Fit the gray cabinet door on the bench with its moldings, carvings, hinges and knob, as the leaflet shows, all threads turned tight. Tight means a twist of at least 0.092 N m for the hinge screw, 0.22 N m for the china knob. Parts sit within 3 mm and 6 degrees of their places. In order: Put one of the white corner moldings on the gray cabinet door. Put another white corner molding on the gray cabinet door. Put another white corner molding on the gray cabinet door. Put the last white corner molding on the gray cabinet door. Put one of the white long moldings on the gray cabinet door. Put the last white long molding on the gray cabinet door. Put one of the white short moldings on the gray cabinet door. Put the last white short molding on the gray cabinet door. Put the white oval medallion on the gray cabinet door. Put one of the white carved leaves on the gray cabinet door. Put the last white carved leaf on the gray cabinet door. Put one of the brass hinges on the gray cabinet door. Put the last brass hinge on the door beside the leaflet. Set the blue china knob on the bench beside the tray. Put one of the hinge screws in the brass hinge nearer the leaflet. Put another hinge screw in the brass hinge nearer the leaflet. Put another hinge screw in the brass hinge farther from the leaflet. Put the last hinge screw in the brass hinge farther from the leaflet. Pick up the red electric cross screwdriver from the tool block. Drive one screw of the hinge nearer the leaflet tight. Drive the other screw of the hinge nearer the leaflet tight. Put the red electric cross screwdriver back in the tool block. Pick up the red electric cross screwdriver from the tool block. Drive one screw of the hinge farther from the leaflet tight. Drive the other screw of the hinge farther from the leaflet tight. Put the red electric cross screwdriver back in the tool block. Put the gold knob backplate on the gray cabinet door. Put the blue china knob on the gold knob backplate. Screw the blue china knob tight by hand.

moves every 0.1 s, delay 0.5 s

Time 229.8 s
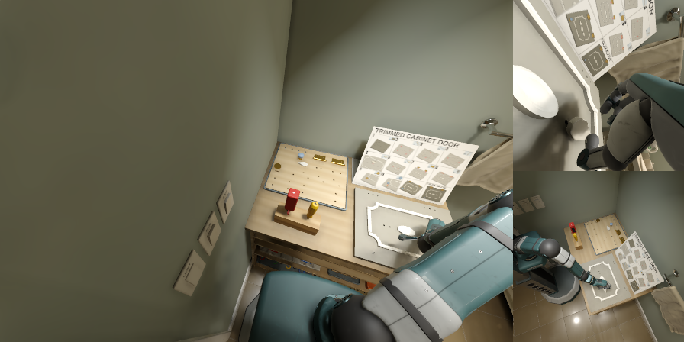C551 R681696323551586495557471577022t517521606i517573607m506544574e614573286

hold
hold
Rt500504500i500495500
R500502500
Rt501504500
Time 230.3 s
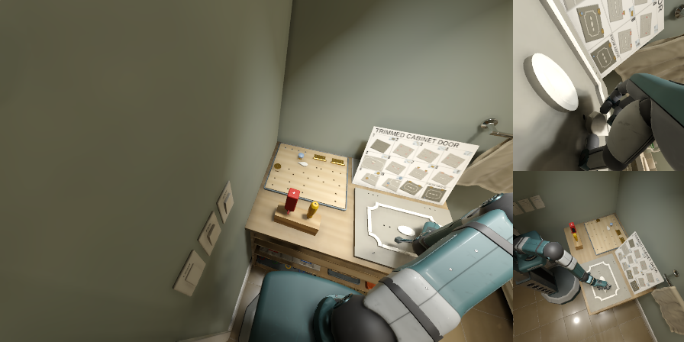C551 R681702323550586495557471577022t517522606i517573607m506544574e617579288

Ri500495500
R500501501t501502500
Rt501498500i500500501
Rt501500500i500499499m500500499
R499501501t501503499i501497498m500500497
Rt501505499i501495498
Rm500500497
Rt502505499i501494499m500500497
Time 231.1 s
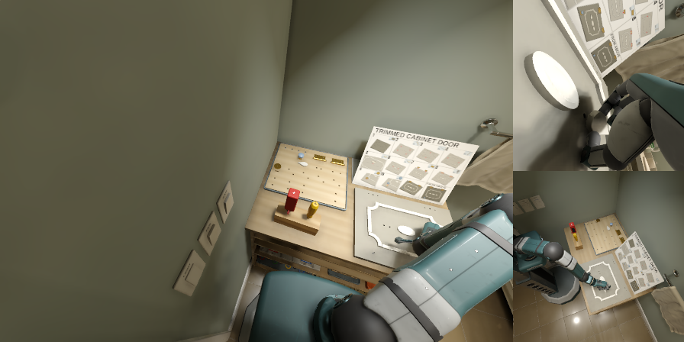C551 R681702323550586495557471577016t516525606i517567608m506544574e617579288

Rm500500497
Ri501494498m500500497
Rm500500497
hold
R501500500m500500497
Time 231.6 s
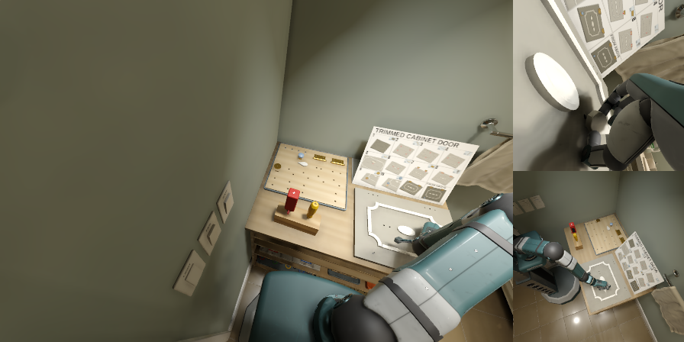C551 R681702323551586495557471577014t516526606i518566607m506544571e617579288

R501496500
R500492500m500500497
R500487500
R500487500500501503500t499503498i500497499m500501498
R501491500500503509500t499501499i500499500m500501500
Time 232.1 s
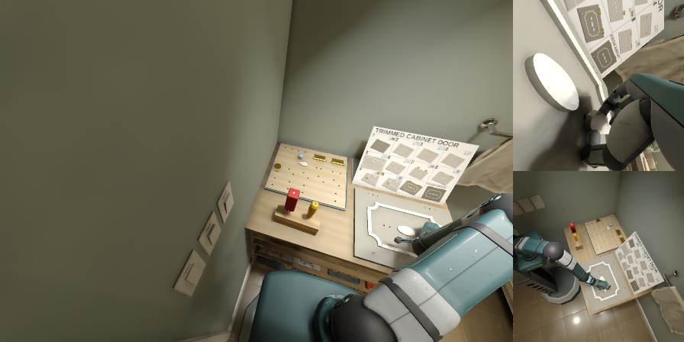C551 R681702323551586495557471577013t517527606i518566608m506544566e617579288

R501497501500505514500m500500502
R501500502500506516500m500500503
R500502502500507517500
R500502502499508517500
R500503501499507515500
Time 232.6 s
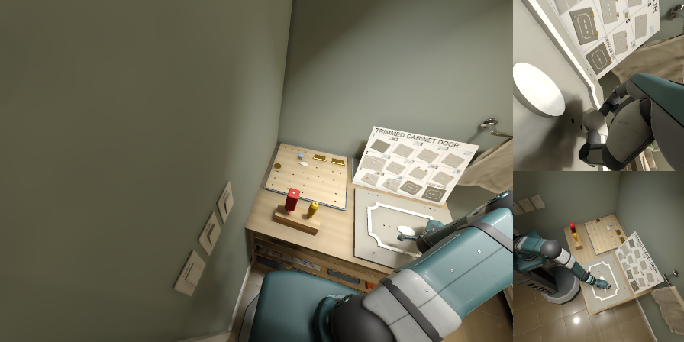C551 R681697323548588495559473576013t518527607i518565607m506545563e615575287

R500505501499506512500i500498499m500499501
R499508501499504508500
R500509501500502504500
R500508501t499501499
R500506501
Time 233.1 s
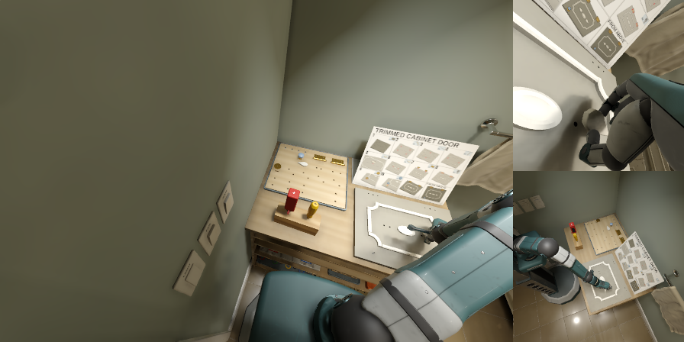C551 R680698324517598490573494568013t517527607i518565608m506545566e613571285

R499505500
hold
Rt500502499
Ri500497500m500501499
Rt501503499m500501498
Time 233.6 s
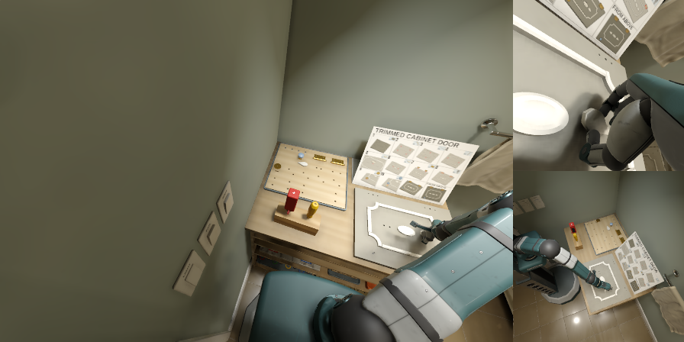C551 R679702324509599489576500565012t517527606i518565607m506544567e615574286

R500502500498497500500i501496499
R500501501496494498500t501503498m500500498
R500500501494490497500m500500498
R499500500492488497500
R499500500491487497500
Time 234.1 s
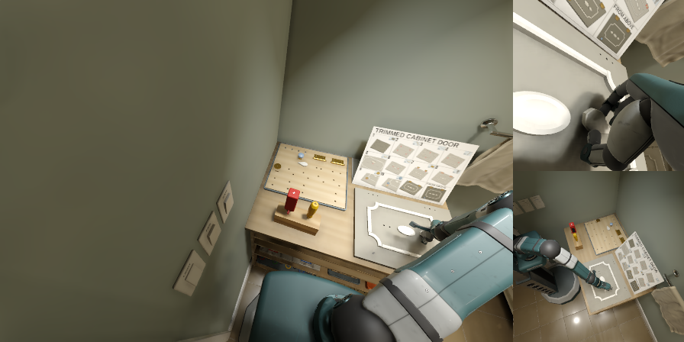C551 R679702324510599489576500565012t516528606i518565607m506544566e615574286

R499501500491487496500
R499501500493488495500
R499501499494489495500
R499502499494490495500
R498502500495491494500
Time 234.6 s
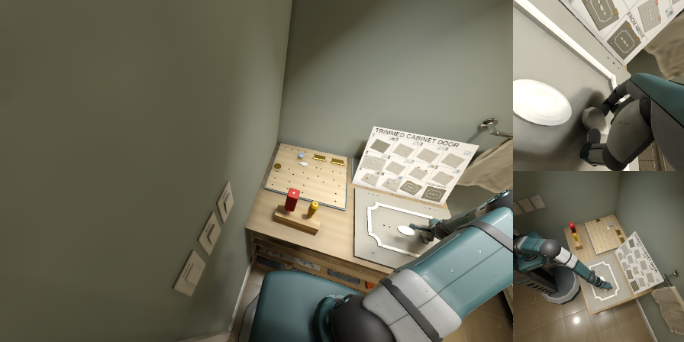C551 R680702324515597481566504575012t517528606i518565607m506545563e615574287

R498503500
R499503500500500500500
R500504500501503502500t499502499
R500504500502503502500i500496500
R500504500501502502500
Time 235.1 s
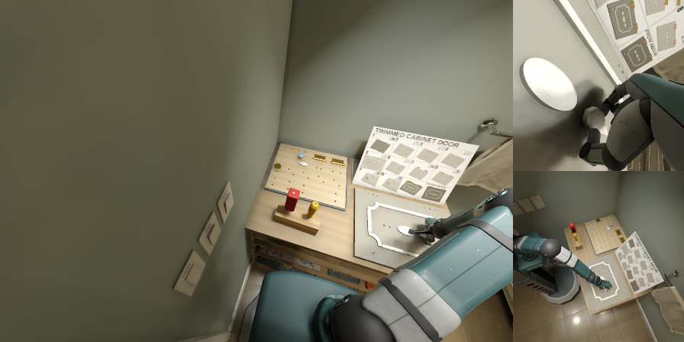C551 R680702324529592474550508586012t518528606i518565607m506545563e614574287

Rt501503499i501495499
R500499500
R500499499t501503501i500497501m500499511
Rt500503501i500497501
Rt500503501i500497501
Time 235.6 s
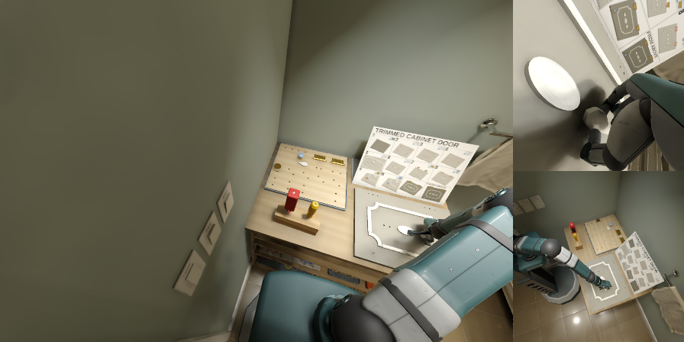C551 R680703324528593475552508585010t517529606i518563607m506545563e614574288

R500499500t500504500i500501500
R500500499500499499500t500500499i500498499
R500500497499497497500t501502498i501496497m500500499
R500500495498496496500m500500497
R501500495498495496500i501496498m500500497
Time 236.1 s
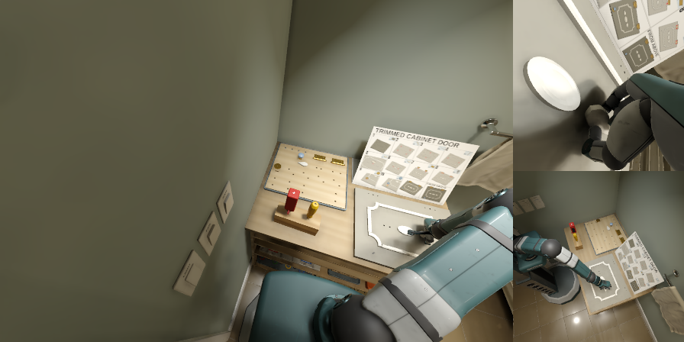C551 R680703324527593475552508585003t517533606i518559608m507543572e614575287

R501500496498495496500t500502499i500498500m500500497
R500500496498496496500t500501500i500499501m500500497
R499501497498497497500
Rt499501500i500498500
R500501500500500500500
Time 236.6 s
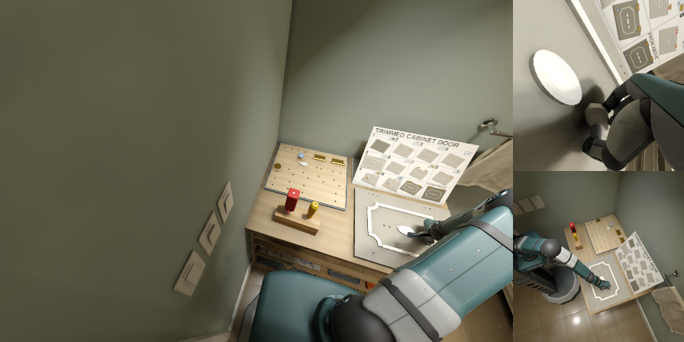C551 R680702322532591474549507587001t518534606i519557606m507543571e614574287

Rt499502499
Rt500502499i500498499m500500501
hold
hold
R500499500
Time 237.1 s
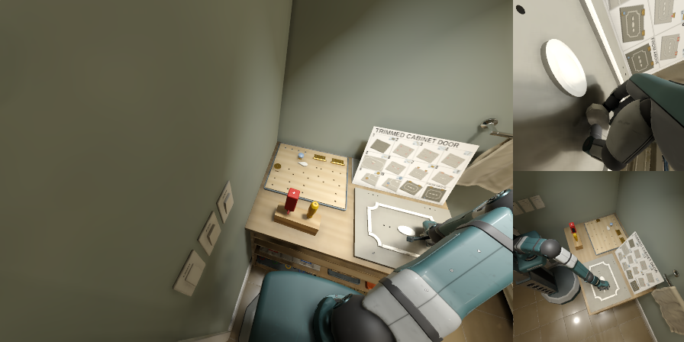C551 R680703321538589474544508589001t518534606i519557608m507543567e615574287

hold
R500499500496497502500
R500499500493495504500
R500499500492494506500
R500500500492494507500
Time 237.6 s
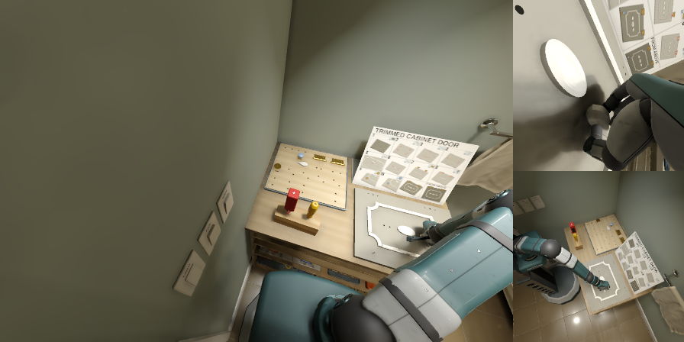C551 R680703321537589474545508589000t517534606i519556608m507543568e615574287

R500500500492495507500
R500500500492495508500
R501500500492495508500
R501500500493496508500
R500501499496498506500
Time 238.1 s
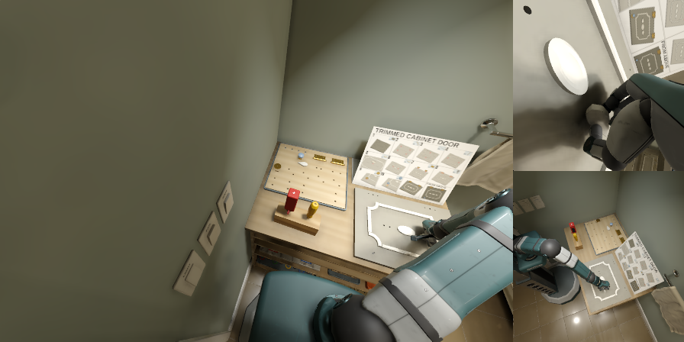C551 R680702321534588468538519591000t517534606i519556608m507543568e614574287

hold
R499502499
hold
hold
R500501500t500501500i500499500
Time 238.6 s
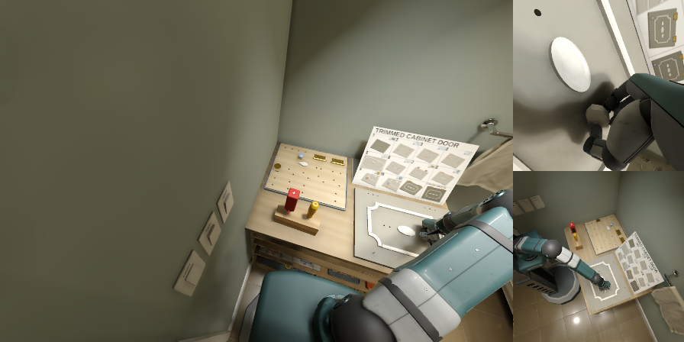C551 R680702320525588459526535590000t517534606i519556607m507543568e615576288

R500500500t500499500i500501500
R501499500t500497500i500504500
R501498499t500497500
Rt500498500
Rt500501500i499502500m500500502
Rt500501500i499502500m500500504
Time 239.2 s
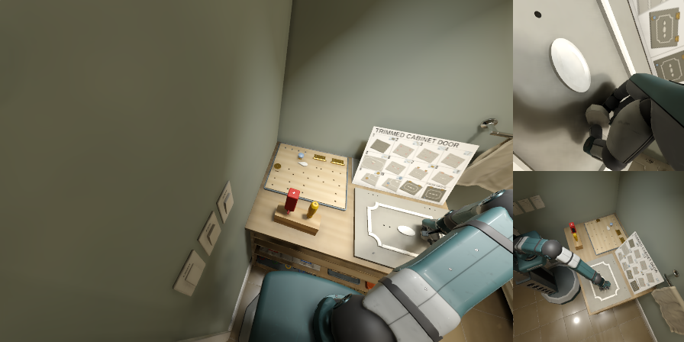C551 R680702321524588458526536590000t517534606i519556607m507543568e615576288

Rm500500504
hold
Rm500500502
hold
Rt499490500i499510500m500500502
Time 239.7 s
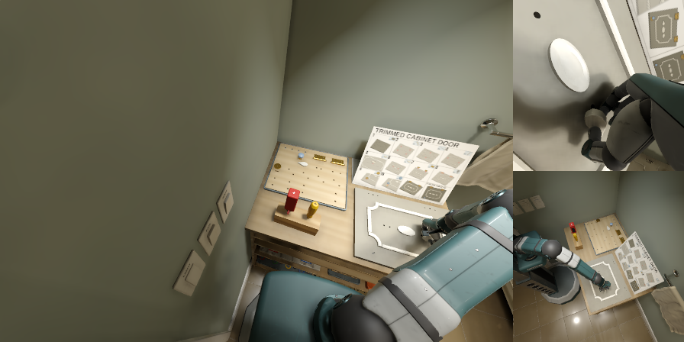C551 R680701320524588458526536590005t517531606i518560607m507543569e615576288

R500499500
R501498501
R501498502
R501498503500499500500
R501498504
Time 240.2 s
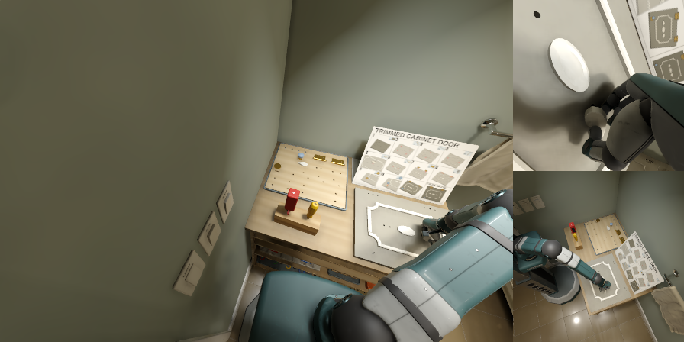C551 R680701320524588458526536590005t517532606i518562608m507543573e615576288

R501499505500499500500
R501500506
R502499506500499500500
R501495504
R501491502
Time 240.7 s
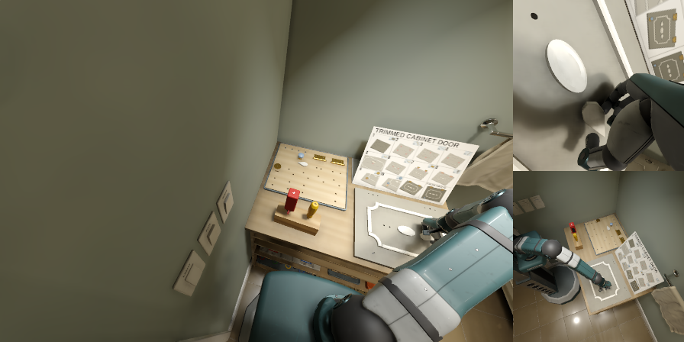C551 R680701321524587458525536590020t517522606i517572608m507543575e615576288

R500487500
R499485498
R499484496
R499487496500501500500
R500493498
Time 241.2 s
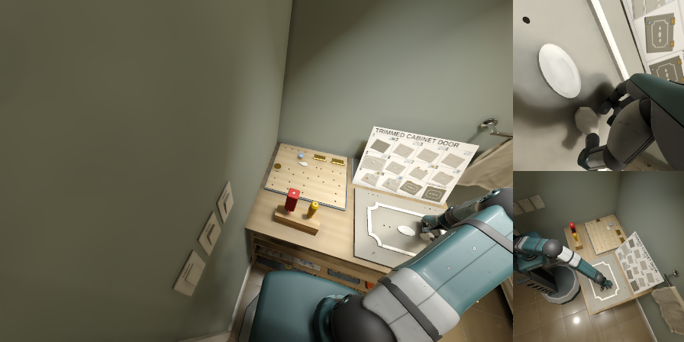C551 R681700324525587458524536590020t517522606i517572608m507543575e614576289

hold
hold
hold
R501499501504504497500t499491504i498509504
R501499502508509495500t499487512i498517516
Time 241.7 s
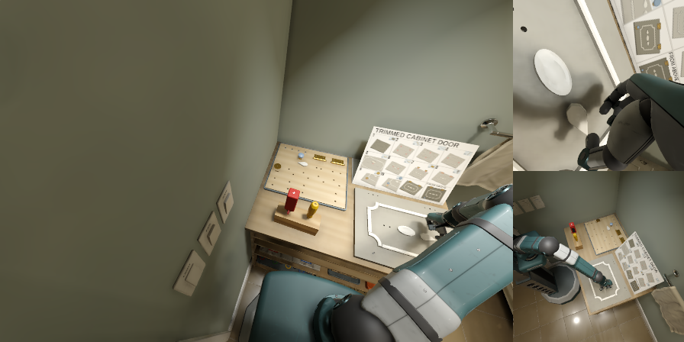C551 R681692323525587458525536590020t517522606i517572608m507543575e612571287

R501499502510511494500t499484516i499514516
R501500502511510493500t500489513
R502501502511510493500i501503503
R501501502511510494500t501498502i500502501
R501501502511510494500t500499501
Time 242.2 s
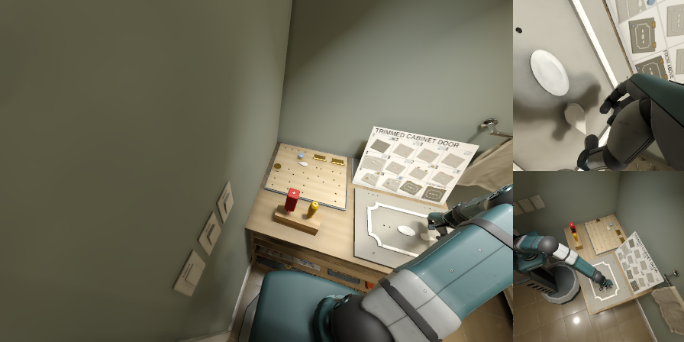C551 R681692323525588460530532590027t516518609i516577611m507543575e612570287

R501501502512509494500t499499500
R502502502511508495500
R502502503510507496500
R501501502506504497500
hold
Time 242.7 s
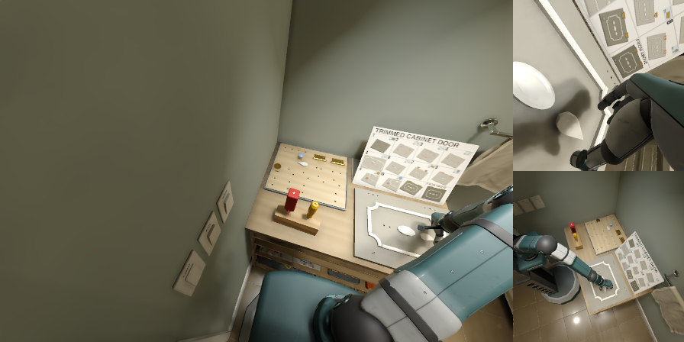C551 R682692325529592473549510587048t516504624i515590625m507543575e611568286

R500500500
R500500500500500500500
R500501500
R500505500
R500509501
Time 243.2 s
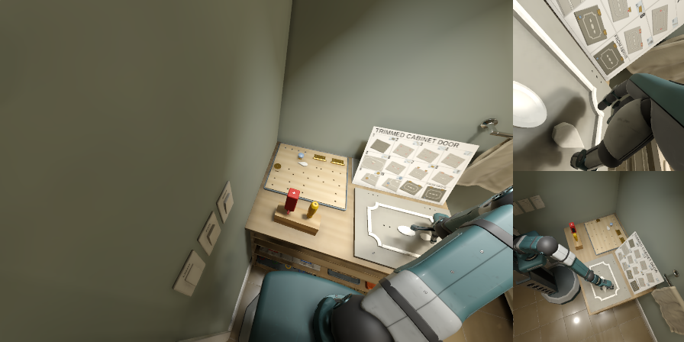C551 R683693326533593484559492581048t515503624i515590625m507543575e612569286

R501510501
R500510500
R500508500
R500505501
R500503502
R500502502
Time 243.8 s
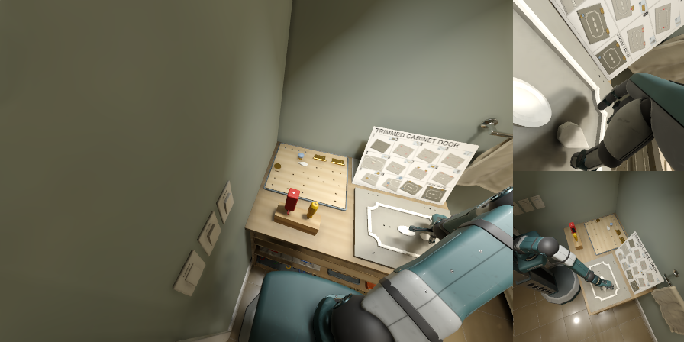C551 R683695326533593485559492581048t515503624i515590625m507543575e613571286

R501500502
R500500502
R500500503
R500500503500499500500
hold
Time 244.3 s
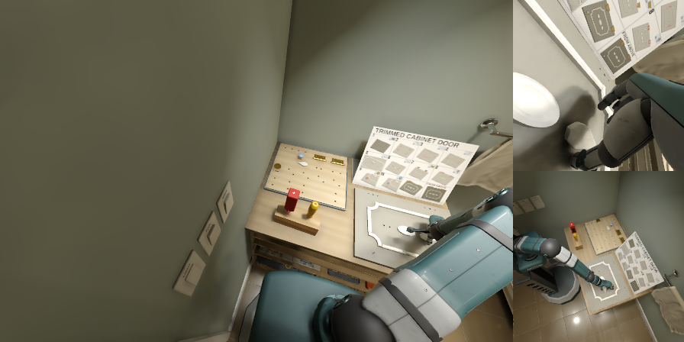C551 R683699327533593485558492581048t515503624i515590625m507543575e614574287

R500500502
R501500502
R501500502
hold
R500500502
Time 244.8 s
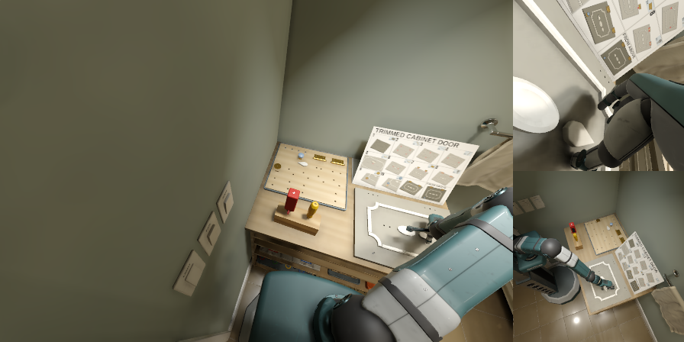C551 R683699328534593485558492581049t515503624i515590625m507543575e614574288

hold
R500499501
R500498498
R499495497
R499489496
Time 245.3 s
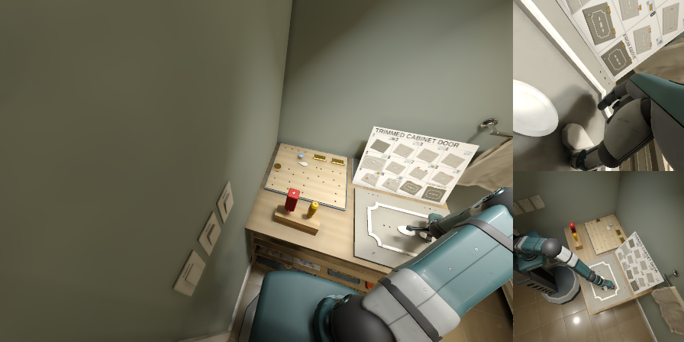C551 R684699329533593485558492581049t515503624i515590625m507543575e614575288

R499483496
R499481497500501500500
R499483497
R500490498
hold
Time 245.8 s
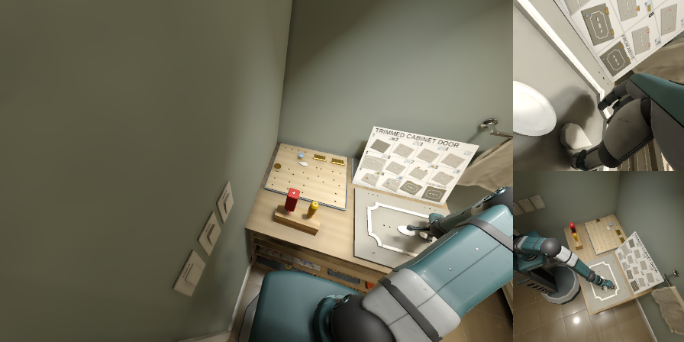C551 R683697328534593485558492581049t515503624i515590625m507543575e613574288

hold
hold
R493499506500499501500t501502499i500497496
R485498513501498501500t502508493i501488482
R477498520502497502500t501512484i501488483
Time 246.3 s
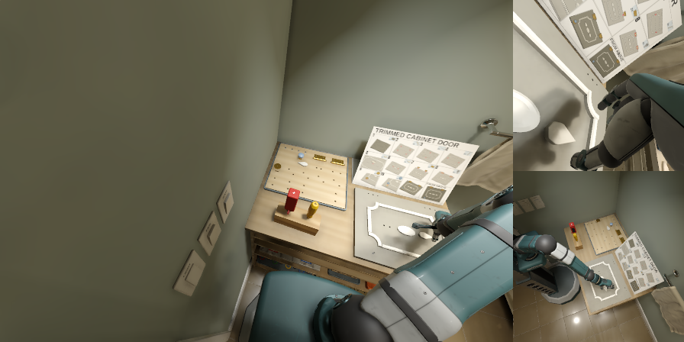C551 R683690327533593485558492581049t515503624i515590625m507543575e611568285

R471499525503497503500t500510484i501491488
R465499529503497504500t500509489i500497497
R461499533503496504500t500503496i500496500
R459500535503496505500t500504499
R458501536504496505500t500503499i500497499m500500499
R458501536504497506500t500502500i500499500m499500500
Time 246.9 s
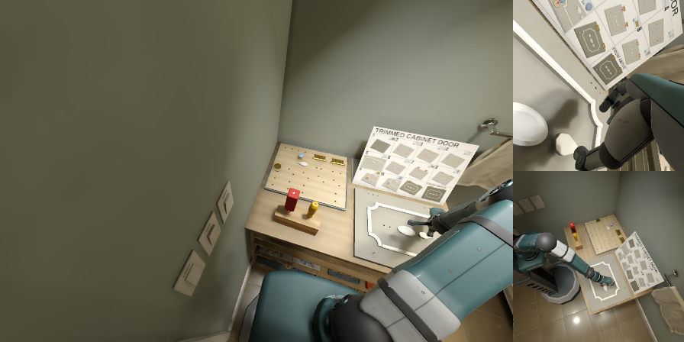C551 R676689333532594487556492582031t516514614i516577609m507543575e607566289

R458501536503497506500t500502499i500496499m500500499
R458501536503496506500t500499500i500501500m500501500
R458502536503497506500t500499500
R458502536503497506500
R459502536503497506500
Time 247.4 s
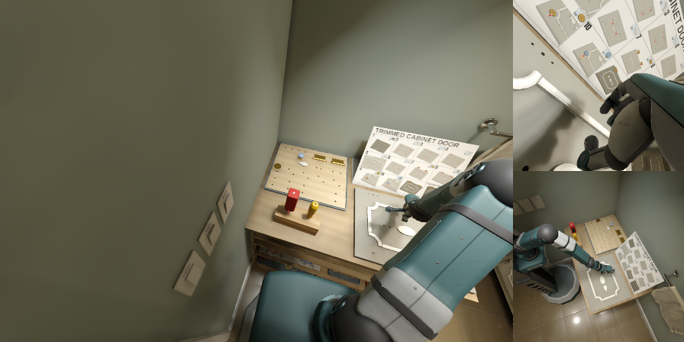C551 R656689350525597495551491586022t516521607i517572607m507543574e598564297

R458502536502497506500
R458503536502497506500
R458503536502497506500
R458503536502498506500
R458503535501498507500
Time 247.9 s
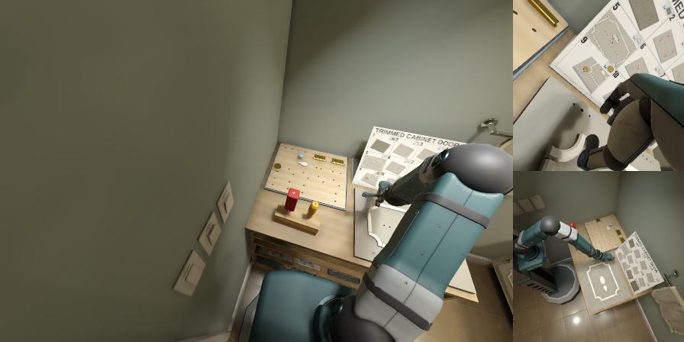C551 R636690367515599501547492588023t516521606i517573607m506544574e591564304

R458503535501497506500
R458503536501497506500
R458504536501498506500
R458503536501498505500
R458504535500497505500
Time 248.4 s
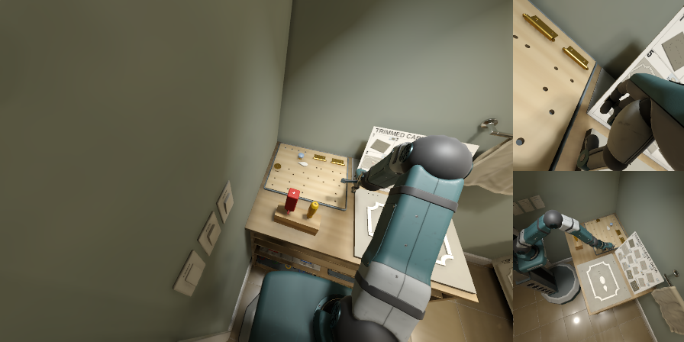C551 R615692385504600505543494590023t516521606i517573607m506544574e582567312

R458503535500497505500
R459503534500497504500
R463503531500497503500
R468503527501497502500
R474502521501497501500
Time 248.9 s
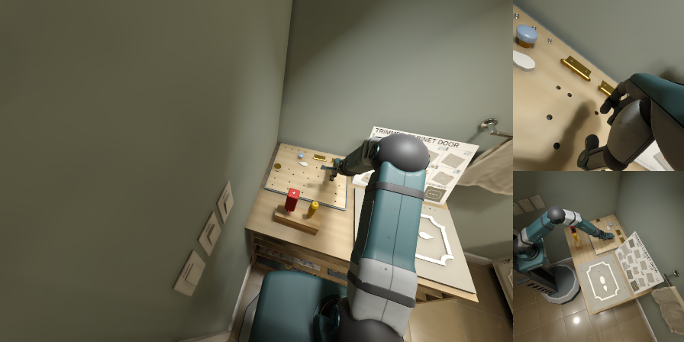C551 R593694404493600506540497592023t516521606i517573607m506544574e572573320

R480501516501497500500
R485501512500498500500
R489501510500498500500
R493501505
hold
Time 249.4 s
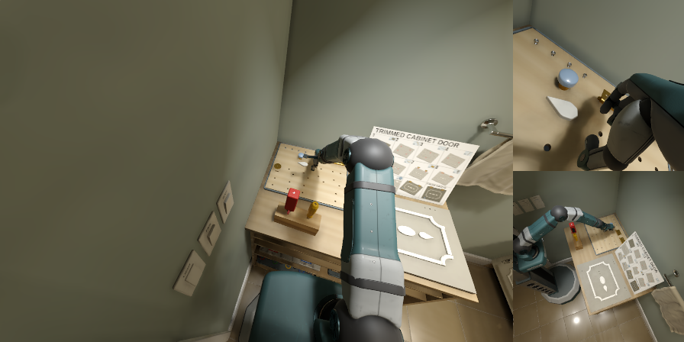C551 R573695422487599505534500594023t516521606i517573607m506544574e562584328

hold
hold
hold
hold
hold
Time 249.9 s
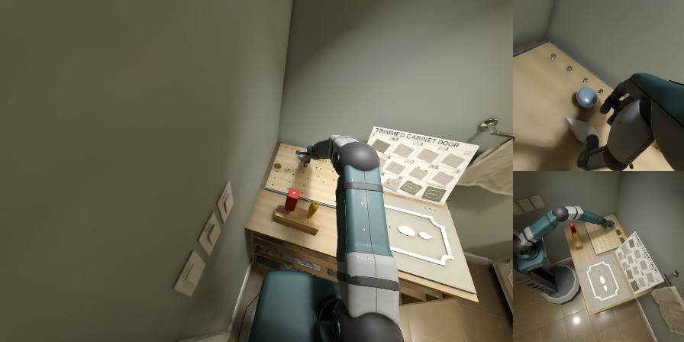C551 R567696427486599504531501595023t516521606i517573607m506544574e560587329

R501500501
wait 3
R500509500
R500518500
R500520500500499500500
R500515500
R500510499
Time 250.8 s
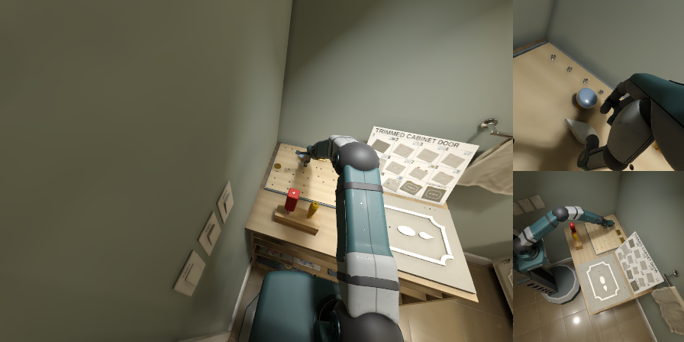C551 R567696427486599504531500595023t516521606i517573607m506544574e560587329

R500505500500500500500
hold
hold
hold
Rt501505500i501495500
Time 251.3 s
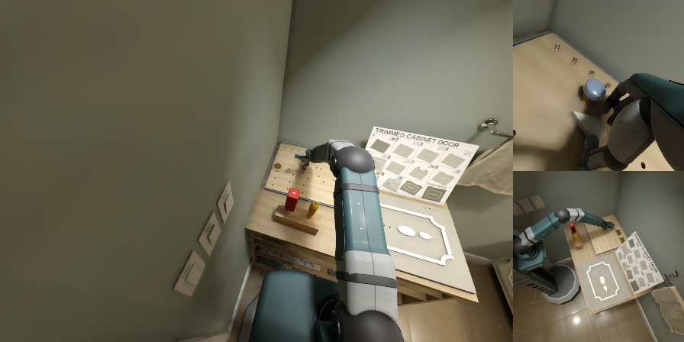C551 R567703427487599504530500595023t516521606i517573607m506544574e560593331

hold
hold
Rt500502500i500495500
hold
Rt500502500i500495501
Rt500499499i500500499
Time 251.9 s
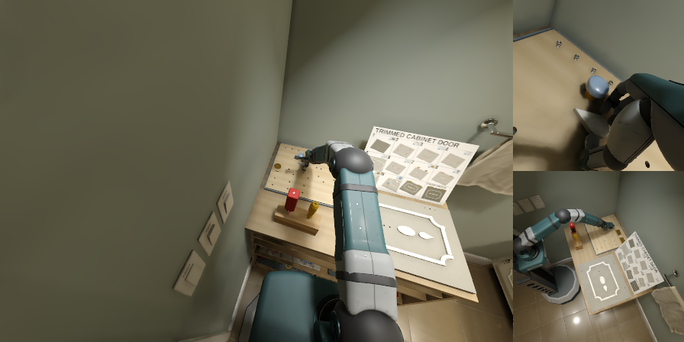C551 R567704427487599504530500595020t517523607i517571607m506544574e560594331

Rt500502498i500498498m500499498
Rt501504498i501496497m500500497
Rm500500497
Rt501505499i501495499m500500497
Rt500505499i501494499m500500497
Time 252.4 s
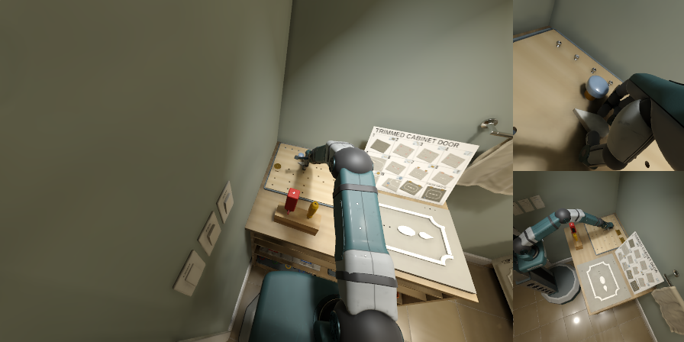C551 R567704427487599504530500595015t517525607i517566608m506544574e560594331

Rm500500497
Rm500500497
hold
R500499500m500500497
R500496500
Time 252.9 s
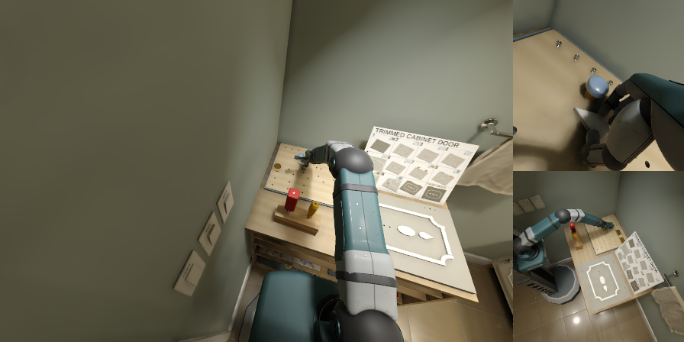C551 R567704427487599504530500595013t518527606i518566607m506544570e560594331

R501491500m500500497
R501486500
R503483496
R508481490500501500500m500501499
R517482482500503500500
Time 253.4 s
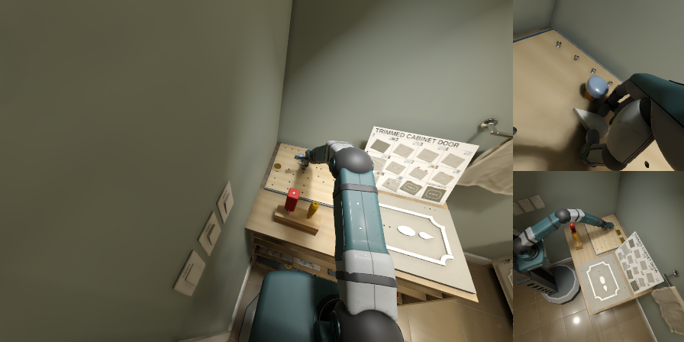C551 R567704427487599504530500595013t518527607i518565608m506544566e560594331

R526484472500505500500
R532487464500506500500
R535490461500507500500
R536493460499508500500
R537495460499508500500
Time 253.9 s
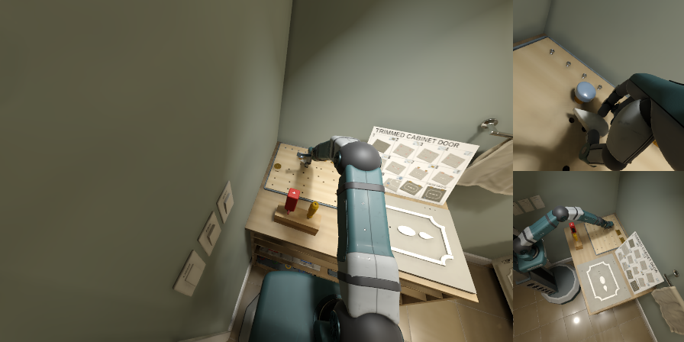C551 R569696424487599504532500595013t518527607i518565608m506544563e561587329

R538496459499508500500
R538497459499509500500
R537498459500509500500
R537499459500509500500
R538499459499509500500
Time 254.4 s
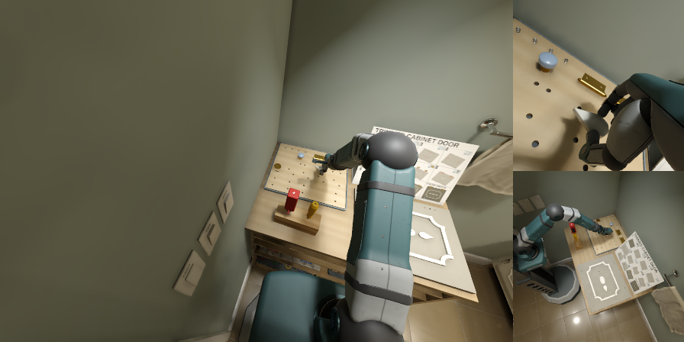C551 R586690405487599506543500590013t518527607i518565608m506545563e568572321

R538500459499510500500
R538500459500510500500
R537501459500510500500
R538502459499511500500
R538504459499511500500
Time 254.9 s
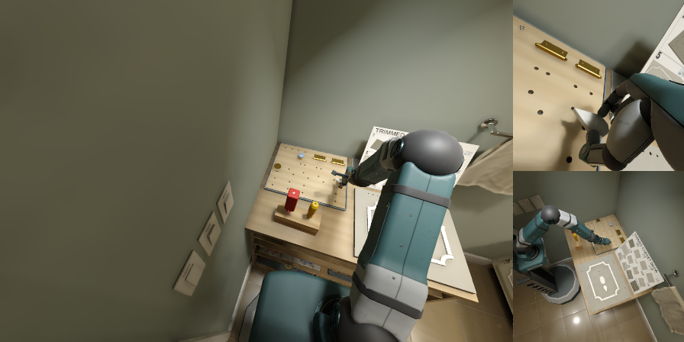C551 R606689382489599508559500581013t518527607i518565608m506545563e578563310

R538505459500511500500
R537506459500511500500
R535507461500510500500
R531508465499509500500
R525509472500508500500
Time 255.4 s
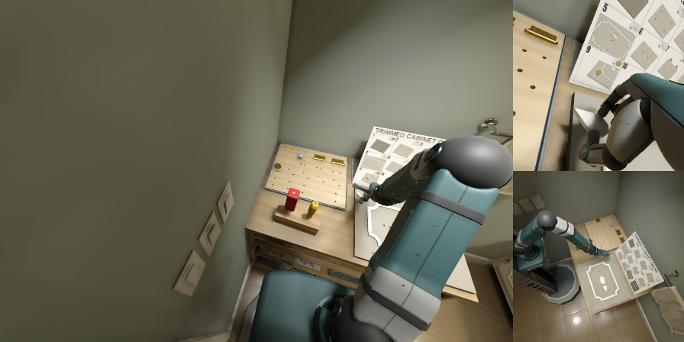C551 R625690361490599510573500568013t518527607i518565608m506545563e588560302

R520509478500506500500
R515510483500504499500
R511511488500503499500
R506512493
R503510497
